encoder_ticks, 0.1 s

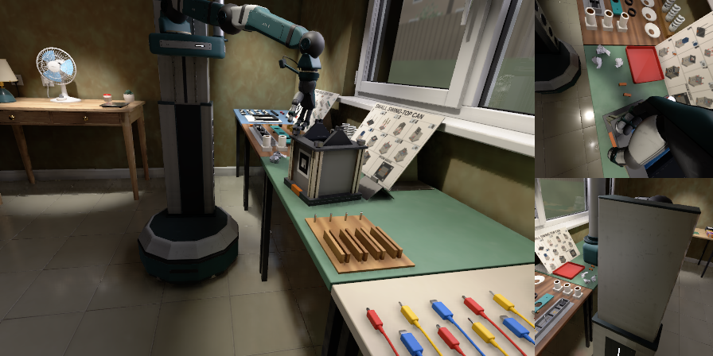R joints -44 94 16 70 -86, 557 441 933, 39 -46 -80, -52 61 -60, 33, tips 15 23 124, 24 71 125, 6 71 126. Torso joints 830. Base. Camera 1463 242 1095, -92 12 -36, 11 99 5
1542,3116,2231,2848,1069,33,15,23,124,24,71,125,6,71,126,830,0,0,2048

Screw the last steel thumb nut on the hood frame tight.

1542,3029,2360,2803,1073,37,15,23,124,25,75,126,6,75,127,829,0,0,2048
